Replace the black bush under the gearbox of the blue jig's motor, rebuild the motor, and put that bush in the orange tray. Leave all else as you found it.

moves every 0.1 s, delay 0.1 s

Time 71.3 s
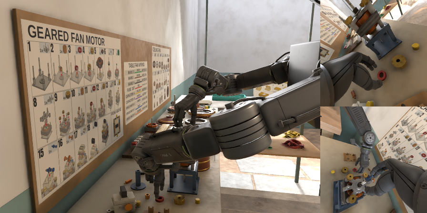C511 R522558467495600497416494447034t513515605i520562606m505561605r491534555l482533550e583529545 L498603440500600503486503401037t513485604i520436606m506436606r492466551l482467547e539531366

Rt500504500i500495500r500500501 L486487501503476500500r500500502
Rt500501500i500499500m500499500r500500501l500500501 L485488502503476500500l500500501e497486496
Rt500507499i500497499m500497499r500500499l500500499 L485490502502477500500r500500502l500500501
Rt500501500i500499500m500499500r500499500l500501500 L485492502502481500500l500500501
Rt500505499i500497499m500497499r500500499l500500499 L488496501501485500500
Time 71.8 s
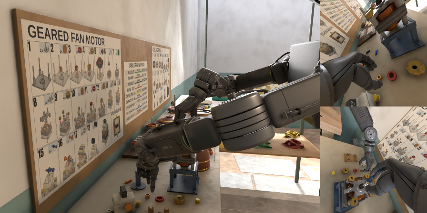C511 R522559466495600497416494446027t513519604i520559605m505559605r492534555l482533550e582530544 L492598441499600505518505402037t513485604i520436606m506436606r492466554l482467549e538526363

Rt500499500i500501500m500501500r500500501l500500501 L492499501r500501501
hold
hold
hold
hold
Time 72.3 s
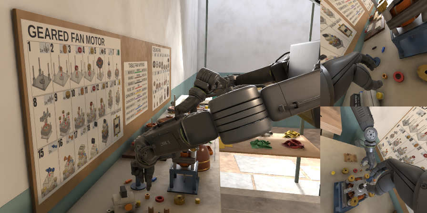C511 R522559466495600497416494446025t513521604i520559605m505559605r492534556l482533550e583530544 L489598442498600506530506405037t513485604i520436606m506436606r492467555l482467550e537524364

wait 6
R501500501 L502499501
hold
hold
hold
hold
R501507500 L502506502t500495501i500506500m500505500
R500516501 L503512503
R500527501 L503521504t500495500
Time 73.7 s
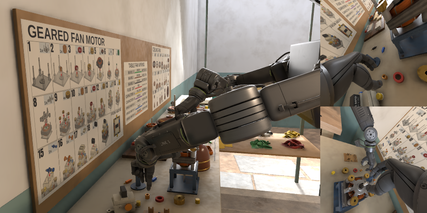C511 R522559466495600496416494446025t513521604i520559605m505559605r492534556l482533550e583530544 L489598442498600506530506405035t513485604i520437606m506437606r492467555l482467550e537524364

R500533501 L503526503t500495499i500503499m500504499r500500499
R501531500 L502525502t500499500i500500499m500501500r500499500
R501525500 L502520501i500499500
Lt500501500m500499500r500500501
R501508500
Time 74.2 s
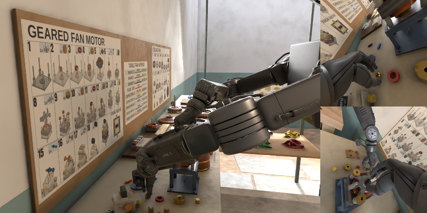C511 R522570467495600496416494446025t513521604i520559605m505559605r492534556l482533550e585535544 L489607443499600506530506405025t513480605i520442605m506442605r492466555l482467550e538530368

L501501499
hold
hold
hold
Rt500501500i500499500m500498500 L501499500t500497500i500503500m500503500
Rt500507500i500493500m500493500 Lt500492500i500509500m500508500
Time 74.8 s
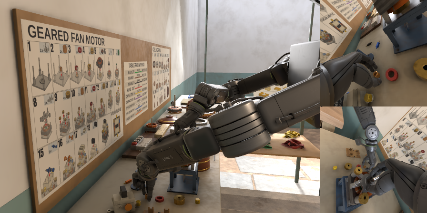C511 R522572467495600497416494446025t513521604i520559605m505559605r492534556l482533550e586536543 L489608443498600506530506405026t513480604i520441605m506442605r492466556l482467550e539532368

Rt500504501i500495501m500496501 Lt500497500i500503500m500501500
Rt500505499i500498500m500499500r500500499l500500499 Lt500494499i499503499m499503499r500500498l500500499
Rt501508498i500497499m500497499r500500497l501500498 Lt500498500i500504500m500504500r500500499l501500500
Rt501509498i500496499m500496499 Lt500497500l501500500
Rl501500498 Lt500497500i500504500m500504500r500500501l500500501
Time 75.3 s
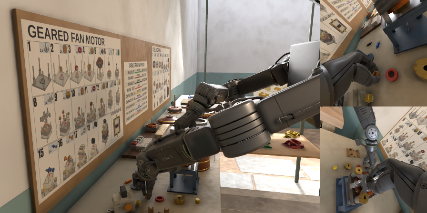C511 R522572467495600497416494446013t513527604i520553605m505553605r492534554l482533549e586536543 L489608443498600506530506405012t513473604i520448605m505448605r492466555l482467550e538532368

Rt500505499r500500498l500500498 Lt500499500i500501500m500501500
Rt500506499m500498500r500500498l500500498 Lt500496499i499501499m500501499r500500499l500500499
Ri499498499r500500498l500500498 Lr500500497l500500498
Rr500501498 Lt500495498l501500498
R501500499l500501499e494485503 Li500502500m499502499r500500497l501500498
Rt501507498m500498499l500501499e489468506 Lt500495499i500503500m499504499l501500498
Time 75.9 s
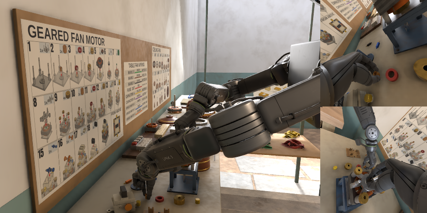C511 R522572467495600497416494446010t513528604i520551605m506551605r492534551l482533546e585536543 L489608443498600506530506405010t513472604i519450605m506449605r492466553l482467548e538532368

Rt501509498i500497500m500497499r500501498l500501499e486456507 Li500504499r500500498l500500498
Rl500501498e485448506 Lr500499498
Rt502509497e484447501 Lt500494499l500499499
Rr499501498e484447497
Re484446493
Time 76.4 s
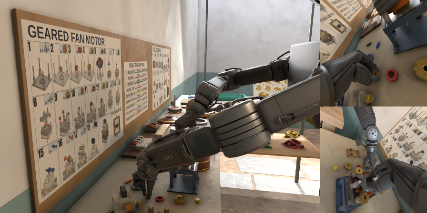C511 R522572467494600497416493446009t512528605i520550605m506550605r492535548l482535544e581521546 L489608443498600506530506405009t513472604i520451605m505450605r492466550l482467546e538532368

R500497500e487451492 L501496499e499501501
R500490500 L501489499e497490498
R501478500 L502476500
R502462499 L505460503500502501500
R503454504 L511447507500504500500
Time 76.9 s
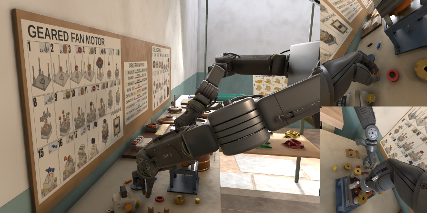C511 R522570467494600496416493447008t513529604i520551605m506550605r491536547l482535543e577504544 L489606443498600506530506405008t513472605i520451605m505450605r492465550l482466546e538529367

R506454514 L519440512500506500500t500493497r499499499l500499499
R509461528 L525439515500507500500t500492497i499503499m500504498e496463490
R513470543i499496498m499496498 L530440519500508500500t500491497i499504499r500499498l500499498e497462493
R516479555 L534442523500509500500t500492498e497464497
R518487562e555496532 L537444526500510499500r500499498e498467502
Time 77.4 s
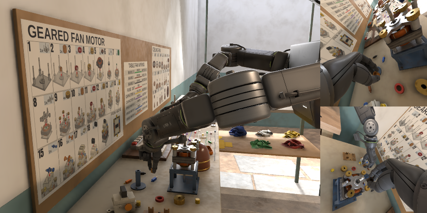C511 R524554473494600497416493447008t513530604i520551605m505550605r491536547l482535543e585494550 L495585447498600506524507403008t513471604i520451605m505450605r491465549l482465544e536515362

R519494565 L540448527500510499500
R520500566 L543450528500510499500
R518506559 L541458526500509499500
R514510547 L534469522500507499500
R510511533501500499500 L526479517
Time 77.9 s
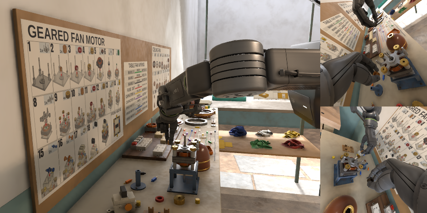C511 R531552498494600496416493446008t513530604i520551605m505550604r491536547l482535543e607495561 L510565458499600506511506401008t513471604i520451605m505450605r492464547l482465543e535503364

R508511524t500508498i500496499m500497499 L520485513500503500500
R507512517501499499500e509493501 L518488511t500495498i500502499m501503499
R506512517e504473497 L517490510500502500500r500500501
R505515516501500500500e498464494 L516495509500502499500r500501501l500500501
R504517514e495470494 L515502508500502499500t500494498
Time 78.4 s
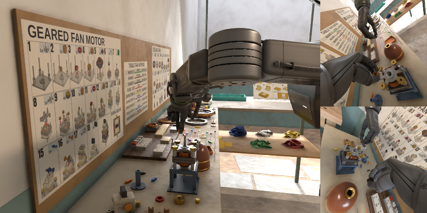C511 R534557508495600496416494446008t513530604i520551605m505550605r491536547l482535543e615496564 L518558464499600506507506400009t513472604i520451605m506450605r492464547l482465543e534498367

R503514509e494482495 L510504505
Re495491497 L506503503501501500500
R502503501
hold
hold
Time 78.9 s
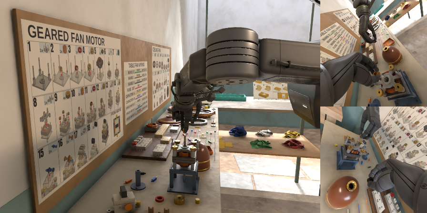C511 R535561512495600497416494446007t513530604i521551605m505550605r491536547l482535543e614489562 L522559466500600506505506400009t513472604i520451605m506450605r492465548l482465544e534498369

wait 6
R501499498 L501500498
hold
hold
hold
hold
L500501498
L500504498
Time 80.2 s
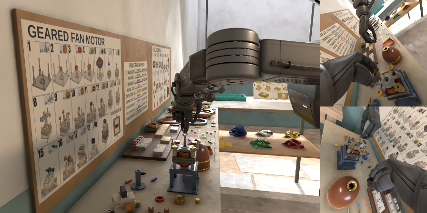C511 R535561512495600497416494446007t513530604i521551605m505550605r491536547l482535543e614489562 L522559466500600507505507400009t513472604i520451605m506450605r492465548l482465544e534499369

L500509498e499502504
L501514499e499503503
L501519499e498508506
L501525499
L501528499
